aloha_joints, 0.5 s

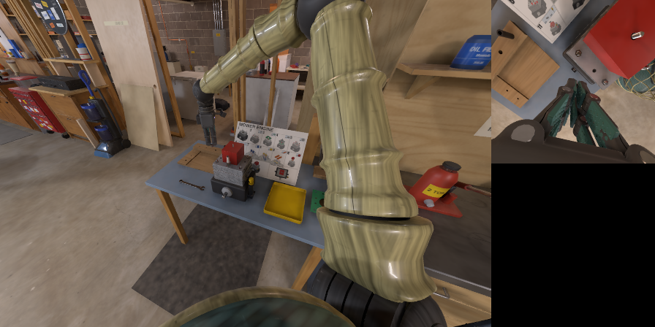R joints 142 22 18 91 -33 -59 -44, 805 -275 276, -1 0 -100, -90 44 1, 3. Torso joints 600. Base. Head -32 38. Camera 123 -46 681, 67 -42 -62, -53 -85 0
[2.474, 0.379, 0.314, 1.594, -0.573, -1.036, -0.771, 0.03, 0.600, 0.000, 0.000, 0.000, -0.560, 0.663]

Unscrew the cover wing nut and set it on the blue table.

[2.279, 0.251, 0.280, 1.478, -0.490, -0.893, -0.523, 0.00, 0.600, 0.000, 0.000, 0.001, -0.557, 0.662]
